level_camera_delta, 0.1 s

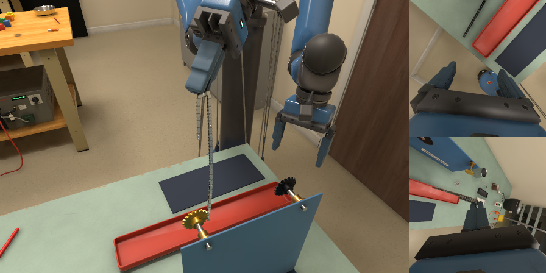R -11 192 366, -39 66 -64, -29 -75 -60, 4. L 212 426 483, -7 99 -15, -80 4 60, 94. Camera 1383, 0 62 79, 100 1 0

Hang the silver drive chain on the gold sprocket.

R506499468499500500496 L500500500
